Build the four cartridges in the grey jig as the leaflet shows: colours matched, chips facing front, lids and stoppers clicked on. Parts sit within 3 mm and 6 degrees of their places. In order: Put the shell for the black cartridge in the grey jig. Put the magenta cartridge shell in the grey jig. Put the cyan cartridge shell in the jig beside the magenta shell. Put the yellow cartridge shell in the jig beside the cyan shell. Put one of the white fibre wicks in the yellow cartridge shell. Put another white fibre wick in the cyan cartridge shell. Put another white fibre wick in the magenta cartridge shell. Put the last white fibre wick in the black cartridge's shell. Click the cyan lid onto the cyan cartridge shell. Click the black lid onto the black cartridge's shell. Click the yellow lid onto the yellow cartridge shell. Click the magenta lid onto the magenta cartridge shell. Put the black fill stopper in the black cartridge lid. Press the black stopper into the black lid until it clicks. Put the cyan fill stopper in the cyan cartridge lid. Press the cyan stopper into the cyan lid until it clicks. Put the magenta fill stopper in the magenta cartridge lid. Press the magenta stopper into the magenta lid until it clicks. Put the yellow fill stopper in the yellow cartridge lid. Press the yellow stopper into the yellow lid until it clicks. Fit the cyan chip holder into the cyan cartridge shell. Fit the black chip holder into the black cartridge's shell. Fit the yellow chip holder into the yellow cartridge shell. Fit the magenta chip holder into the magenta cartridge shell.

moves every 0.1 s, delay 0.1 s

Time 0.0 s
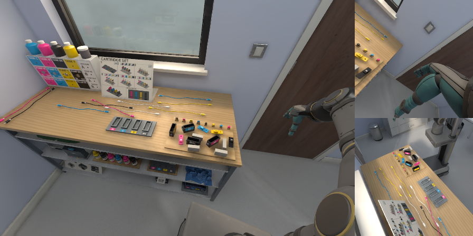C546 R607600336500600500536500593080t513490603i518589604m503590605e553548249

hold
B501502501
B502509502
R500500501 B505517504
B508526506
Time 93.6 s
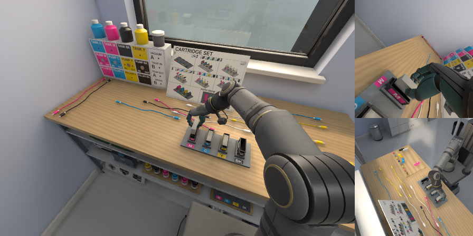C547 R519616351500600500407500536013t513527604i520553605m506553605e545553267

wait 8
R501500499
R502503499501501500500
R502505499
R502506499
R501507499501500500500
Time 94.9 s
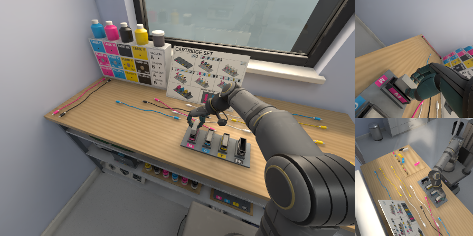C547 R519617350500600501407500537013t513527604i520553605m506553605e545553267

R501507500
R501507500
R501507500
R501508500
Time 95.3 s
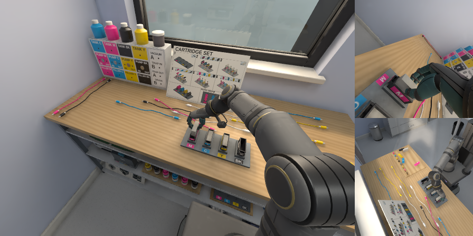C547 R519619350500600502407499537013t513527604i520553605m506553605e545553267

R501508500
R501507500
hold
hold
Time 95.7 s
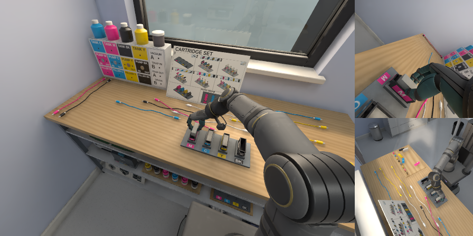C547 R519622350500600501407499537013t513527604i520553605m506553605e545553268

hold
hold
Rt502510497i499495499m500495498
R500499500t500502500i500499500m500499500
Rt500499500i500501500m500501500
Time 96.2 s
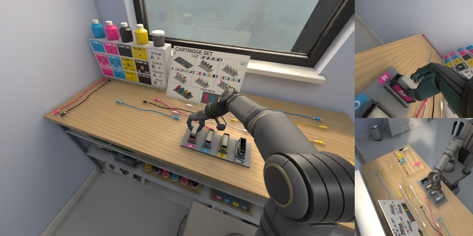C547 R519622350500600502407499537014t513527604i520554605m506553605e545553268

Rt500499500i500501500m500502500
R501499500t500498500i500502500m500502500
R501499500t500498500i500503500m500503500
Rt500493500i500507500m500506500
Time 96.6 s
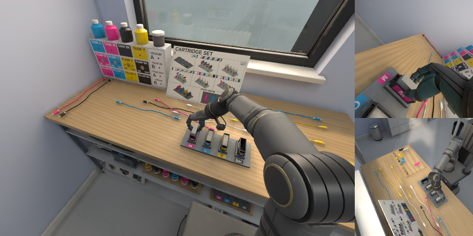C547 R519622350500600502407499537018t513524605i520555605m506556606e545553268

Ri500505500m499505500
Ri500503500
hold
hold
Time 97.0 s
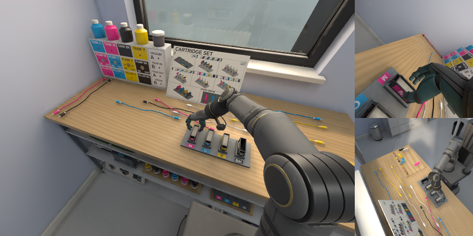C547 R519622350500600502407499537030t513518605i520561605m505561606e545553268

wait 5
R501496500
R503488499
R511482495500502500500
R529481486500507500500
R547485478500515500500
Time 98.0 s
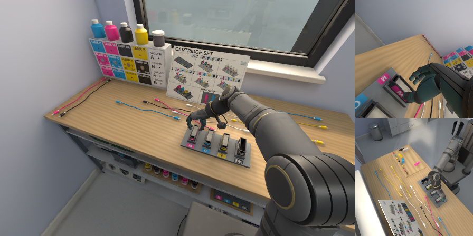C547 R520619350500600502407499537030t513518605i520561605m505561606e545553266

R560489471500525500500
R564494468499533500500
R565496468499539500500
R564498468499541500500
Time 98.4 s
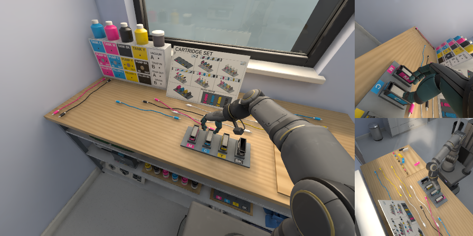C547 R536615342500600502418499557030t513518605i520561605m505561606e547550254

R564499469499542500500e502501450
R563500469500542500500
R563500470500542500500
R563500469500542500500
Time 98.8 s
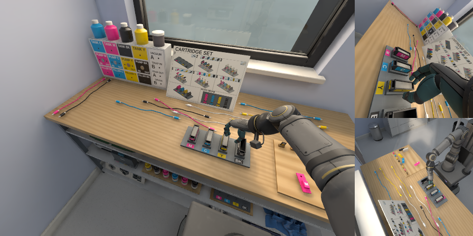C547 R556615332501600501452499588030t513518605i520561605m505561606e548549238

R564500469499542500500
R564500469499542500500
R564499470499542500500
R563499470499542499500
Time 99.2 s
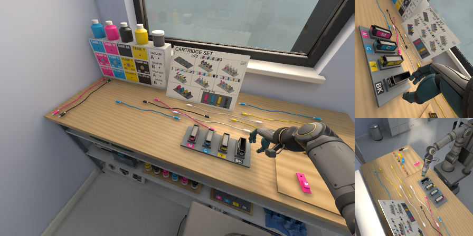C547 R576615322500600501496499600030t513518605i520561605m505561606e545551228

R563499470499542499500
R564500470499542499500
R564500470500543499500
R564500470500543499500
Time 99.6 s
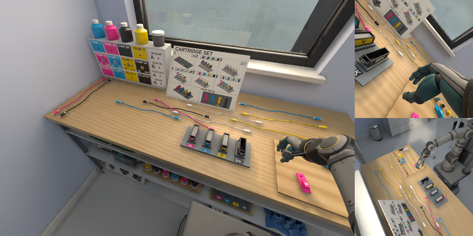C547 R596614312500600500541500591030t513518605i520561605m505561606e539551228

R564500470499542499500
R564500470499542500500
R565500470499542500500
R565500470500543499500
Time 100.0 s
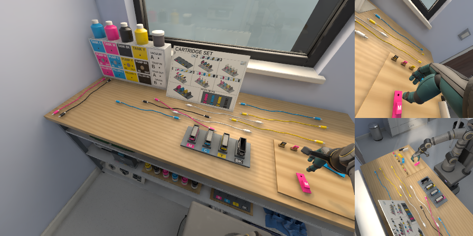C547 R616615302500600500577500563030t513518605i520561605m505561606e539550235

R565500470500543499500
R564500470500543499500
R564501469500542499500
R565502469499542499500
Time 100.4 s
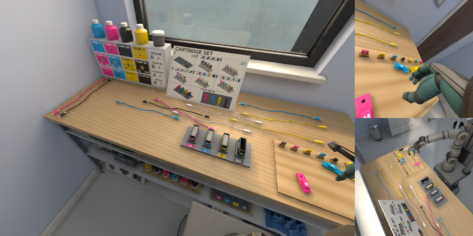C547 R636614292499600500598501522030t513518605i520561605m505561606e546549244

R567504469499542499500
R568508469499539499500
R566513469499532499500
R557519473499523499500
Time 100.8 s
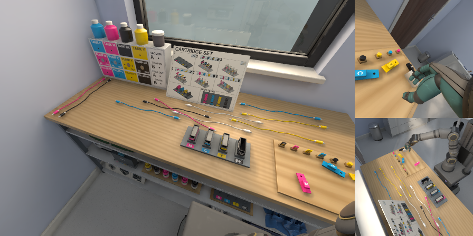C547 R656615282499600500597501477030t513518605i520561605m505561606e561551252

R541523481
R524522489500506499500
R512516495
hold
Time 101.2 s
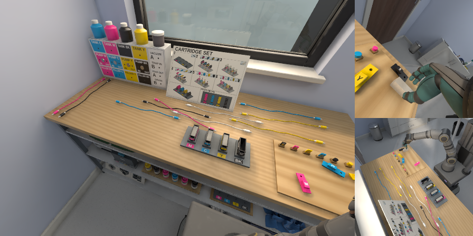C546 R672619275499600500591501459030t513518605i520561605m505561606e575554257

hold
R500501501
hold
hold
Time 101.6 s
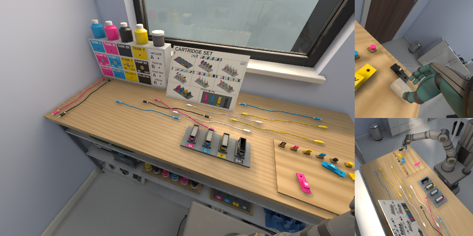C547 R672624274500600500591500458030t513518605i520561605m505561606e575557257

hold
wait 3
R499507501500501500500
R499514500500502500500
R500517500
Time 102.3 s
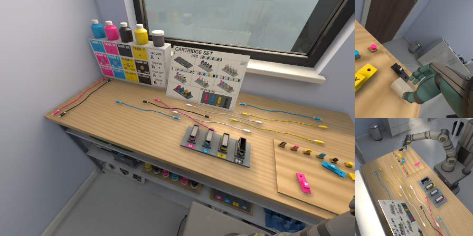C547 R671625274500600500590500457030t513518605i520561605m505561606e575557257

R500515500
R500510500
hold
hold
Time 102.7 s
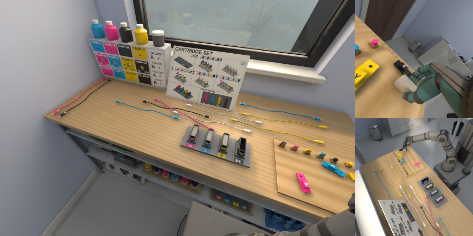C546 R673626275500600500590500457030t513518605i520561605m505561606e578555258

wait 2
Rt500507499i500495500m500494499
hold
Rt500506500m500494500
Rt500504500i500495500m500495500
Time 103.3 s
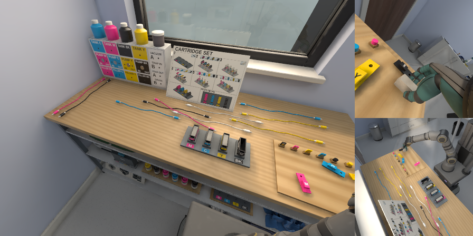C547 R671629274500600500590500456022t513522604i520557605m505557605e576558258

Ri500495500m500495500
Rt500504500i500495500m500495500
Rt500501500i499500500m500499500
Rt500507498i499498499m500498498
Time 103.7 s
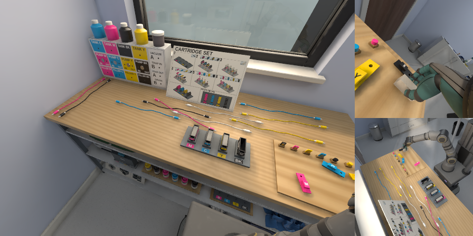C547 R671629274500600500590500456016t513524605i521553606m505553606e576558258

Rt501513496i499495498m500495497
Rt501517494i499492497m500492496
R500495501t501515495
R500487501t501515495
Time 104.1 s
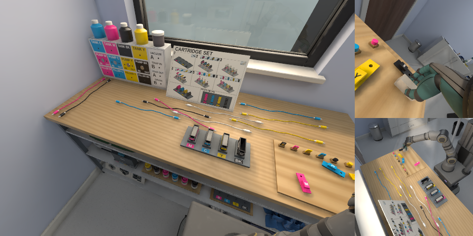C547 R671629274500600500590500456014t513526604i520553605m506553605e576558258

R496474503m499492497
R488462507
R474458515
R457460524500499500500
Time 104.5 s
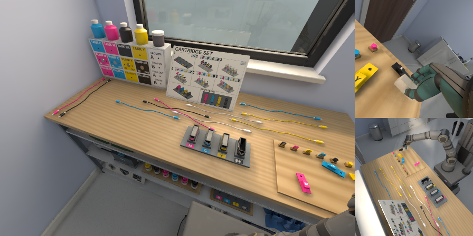C546 R671620276500600500590500457013t513526604i520553605m506553605e575554257

R444470530
R435479535499498501500
R431488537
R429493538499498501500
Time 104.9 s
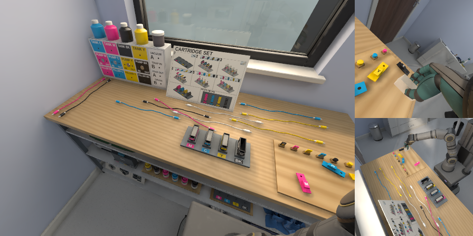C547 R655612283500600500590500457013t513526604i520553605m505552605e563552254

R429497538
R429499538500498500500
R429500539
R429500539500498501500
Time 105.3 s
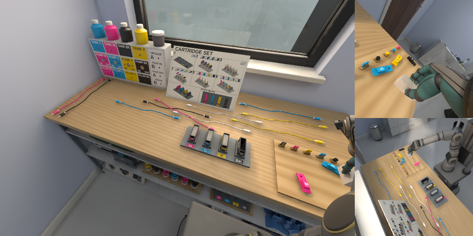C547 R633610296500600500591500459013t513526604i520552605m505552605e552549250

R428500539
R428500538500498501500
R428501538
R429501539
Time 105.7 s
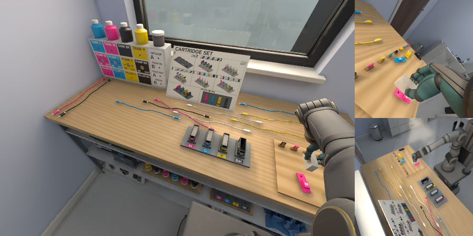C547 R611610308500600500592500461013t513526604i520552605m505552605e548549248

R429502539500499501500
R429503539500498501500
R431504537
R436506534
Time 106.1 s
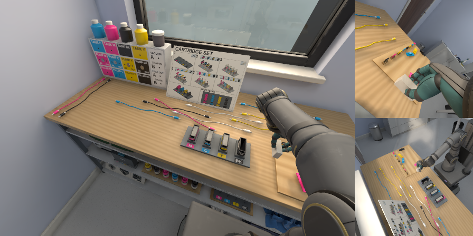C547 R588611321500600500593500462013t513526604i520552605m505552605e548549252

R448509528
R464513520
R479512511
R490508505
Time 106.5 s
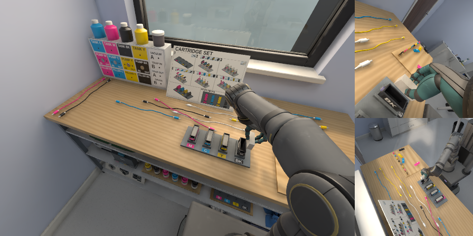C547 R570613330500600500593500463013t513526604i520552605m505552605e549551261

hold
hold
hold
hold
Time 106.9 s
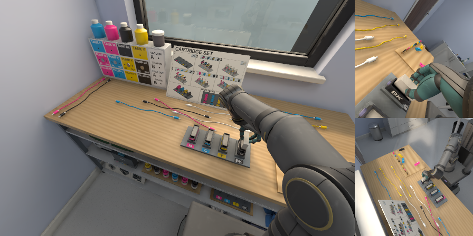C547 R568615331500600500593500463013t513526604i520552605m505552605e549552262

hold
R501500500
R502500500
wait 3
Rt502515495i499493498
hold
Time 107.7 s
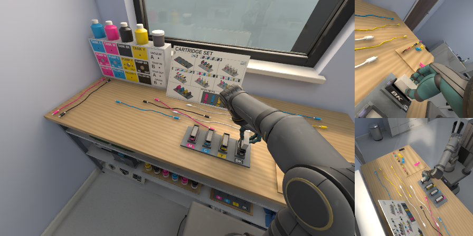C547 R568615331500600500593500463013t513526604i520552605m505552605e549552262

hold
hold
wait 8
R501501500500499500500
R501504500501498501500
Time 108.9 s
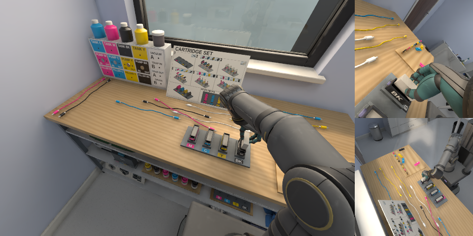C547 R568615331500600500593500463013t513526604i520553605m505552605e549552262

R501506499501497502500
R501507499
R501507499
R501507500
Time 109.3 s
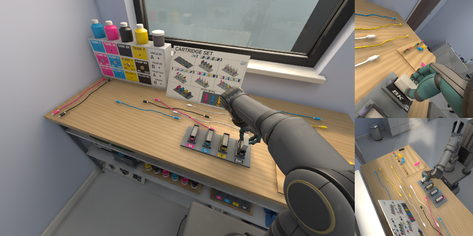C547 R568617331498600501594502466013t513526604i520553605m505552605e549551261

R501507500
R500508500
R500508500
R500508500
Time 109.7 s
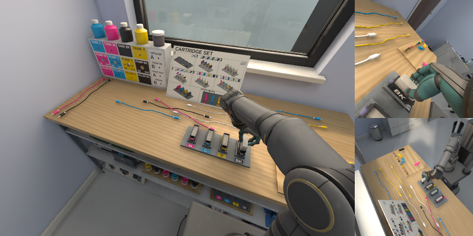C547 R568620331498600501594502466013t513526604i520553605m505552605e549551262

R501507500
hold
hold
R501501500
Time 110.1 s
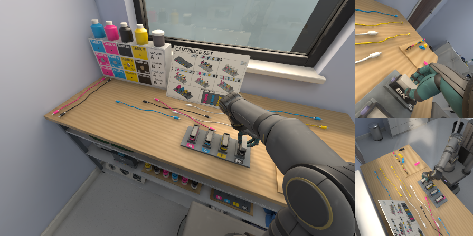C547 R568622331498600501594502466013t513526604i520553605m505552605e549552262

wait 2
Rt501511497i499495499m500494498
Rt500504499i500498499m500498499
R501499500t500499500i500501500m500501500
Rt500499500
Rt500499500i500502500m500502500
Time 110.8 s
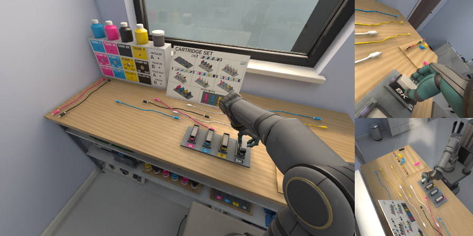C547 R568622331498600501594502466015t513525604i520553605m506553605e549552262

Rt500498500i500503500m500503500
Rt500494500i500506500m500506500
Rt500491500i500509500m500509500
hold
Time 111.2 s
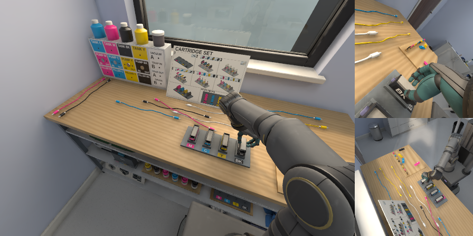C547 R568622331498600501594502466021t513522605i520557605m506556605e549552262

hold
hold
hold
hold
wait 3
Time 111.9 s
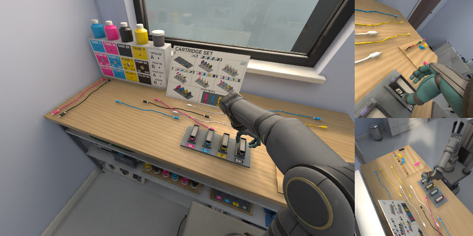C547 R568622331498600501594502466036t513515604i520564605m506564605e549552262

R501498500
R501491500
R505484500500501500500
R521481498500505500500
R541482496500511500500
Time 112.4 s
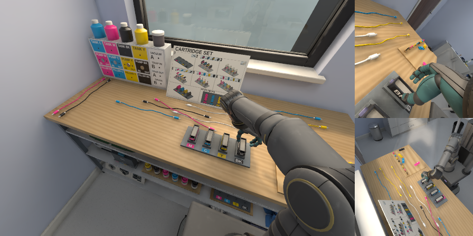C547 R569619331498600501594502465036t513515604i520564605m506564605e549551262

R559487494500517500500e516503506
R567493493499520499500
R553497494499516499500
R532499496
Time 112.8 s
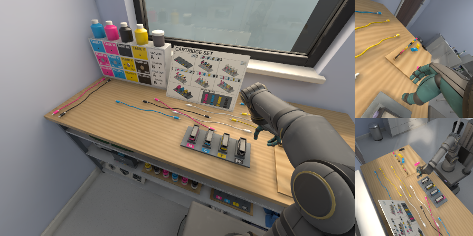C547 R586615329498600501586502449036t513515604i520564605m506564605e553552263

hold
hold
hold
hold
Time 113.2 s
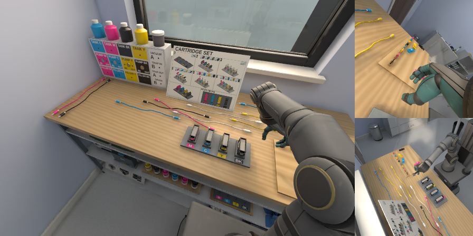C547 R591615328499600501583501445036t513515604i520564605m506564605e555553264

B500499500
B500492500
B500479500
B500464500
B500452500
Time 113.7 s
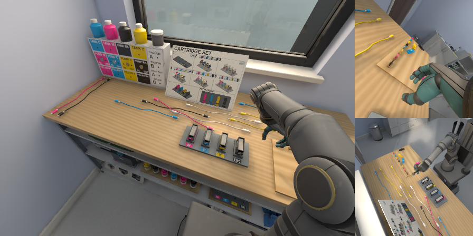C546 R594612328500600500584501446036t513515604i520564605m506564605e559550264

B500445500
B500443499
B500445499
B500452500
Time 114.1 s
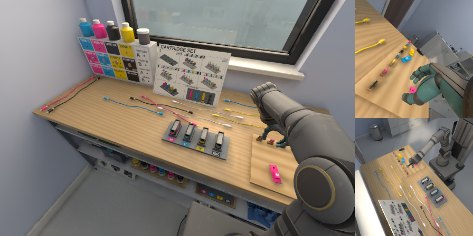C546 R595612329499600501584501446036t513515604i520564605m506564605e560550264

B500463500
B500477500
B500491500
hold
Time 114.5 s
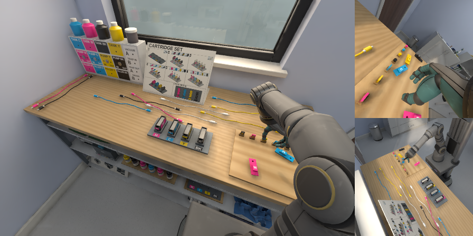C547 R598613324499600501584501446036t513515604i520564605m506564605e562552260

hold
hold
hold
hold
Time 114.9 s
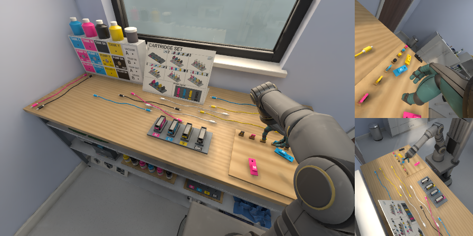C547 R598613324499600501584501446036t513515604i520564605m506564605e563551260

R513502499500504500500
R525503498500508500500
R536505496500511500500
R539507496500512499500
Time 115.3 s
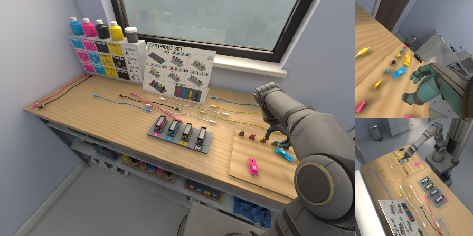C547 R602614324499600500581501442036t513515604i520564605m506564605e564552261

R542517495499514499500
R541527496499515499500
R531531496499512500500
R519529498
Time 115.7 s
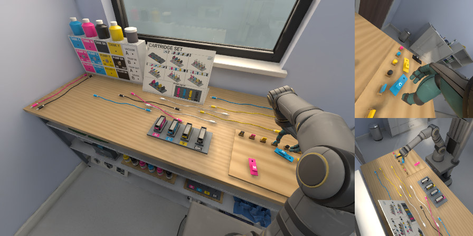C547 R615620322500600500571500430036t513515604i520564605m506564605e569555266

R508519499
hold
hold
hold
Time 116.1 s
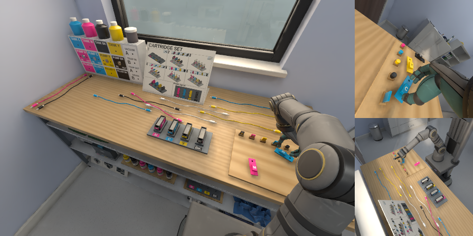C547 R618626322500600499568500427036t513515604i520564605m506564605e572558269

hold
R500505499500501500500
R501510499
R501512499
R501511499
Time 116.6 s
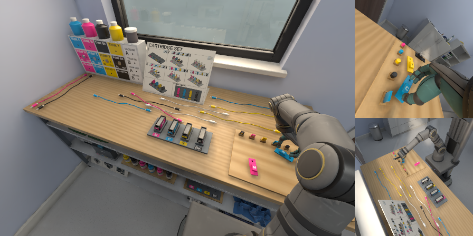C547 R618627322500600499568500427036t513515604i520564605m506564605e572558269

hold
R500504500
hold
hold
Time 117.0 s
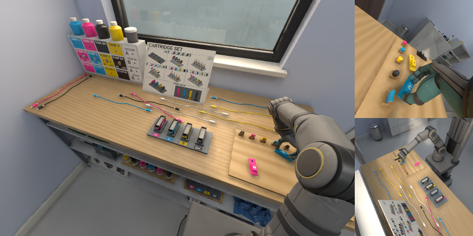C547 R618630322500600499568500427036t513515604i520564605m506564605e573558269

hold
Rt500503500i500498500m500497500
Rt500505500i500495500m500495500
hold
Rt499505500i500496500m500495500
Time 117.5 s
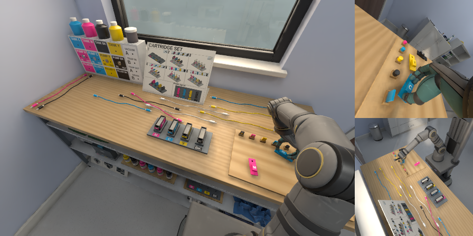C547 R618630322500600499568500427032t513517604i520562605m506562605e573558269

Rt499504500i500496500m500495500
Rt500504500i500496500m500495500
Rt500499500i500496500m499500500
Rm500501500
